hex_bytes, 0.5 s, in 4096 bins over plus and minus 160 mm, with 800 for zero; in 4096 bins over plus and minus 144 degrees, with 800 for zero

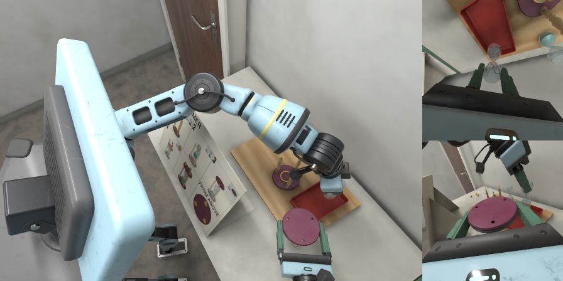R 167 710 130, 8 14 99, 100 1 -8, 95. L 291 727 249, 41 91 -6, 15 0 99, 36. Base. Camera 886, -9 86 50, 100 10 0

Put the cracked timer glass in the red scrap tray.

8008008008008008003C889D81C930800800800B57800800800
